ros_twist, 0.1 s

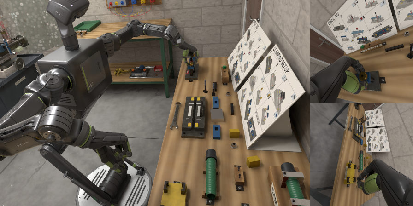R 452 -449 202, 35 -20 -91, 40 91 -4, 0, tips 14 37 123, 19 48 125, 6 44 68, -10 41 60, -22 40 55. L 442 463 101, 0 0 -100, -83 -55 0, 26, tips 16 -27 124, 24 -68 125, 6 -68 125, -10 -40 60, -21 -39 54. Base. Camera 748 -837 703, -34 77 -54, 94 33 -12

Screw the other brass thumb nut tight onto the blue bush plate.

right_twist: {linear: {x: 0.000, y: 0.000, z: 0.000}, angular: {x: 0.00, y: 0.00, z: 0.00}}
right_gripper: {position: 0.000}
right_thumb: {thumb_x: 0.000, thumb_y: 0.000, thumb_z: 0.000}
right_index: {index_x: 0.000, index_y: 0.000, index_z: 0.000}
right_middle: {middle_x: 0.000, middle_y: 0.000, middle_z: 0.000}
right_ring: {ring_x: 0.000, ring_y: 0.000, ring_z: 0.000}
right_little: {little_x: 0.000, little_y: 0.000, little_z: 0.000}
left_twist: {linear: {x: -0.004, y: 0.002, z: 0.008}, angular: {x: -0.03, y: 0.02, z: 1.34}}
left_gripper: {position: 0.008}
left_thumb: {thumb_x: 0.012, thumb_y: -0.090, thumb_z: -0.030}
left_index: {index_x: 0.000, index_y: 0.041, index_z: -0.010}
left_middle: {middle_x: 0.000, middle_y: 0.039, middle_z: -0.010}
left_ring: {ring_x: -0.009, ring_y: -0.004, ring_z: -0.022}
left_little: {little_x: -0.007, little_y: -0.005, little_z: -0.024}
cmd_vel: {linear: {x: 0.000, y: 0.000}, angular: {z: 0.00}}
